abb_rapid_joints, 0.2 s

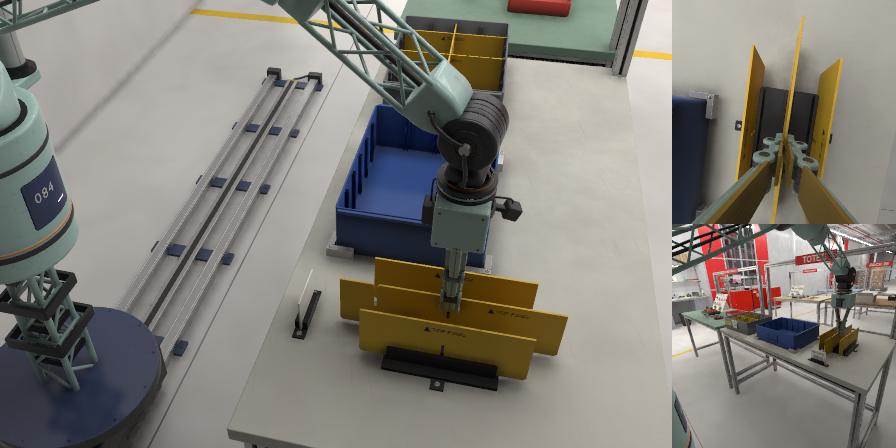R joints 8 62 64 0 55 -9, 1021 -146 108, 0 0 -100, 1 -100 0, 3. Torso joints 237. Camera 1047 -994 985, -20 73 -65, 97 25 -1
MoveAbsJ [8.4,61.8,63.7,0.0,54.7,-8.9], vmax, fine, tool0;
g_MoveTo 3.1;
Set_torso [236.8];

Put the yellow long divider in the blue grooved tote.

MoveAbsJ [8.4,61.0,63.7,0.0,55.4,-8.9], vmax, fine, tool0;
g_MoveTo 0.0;
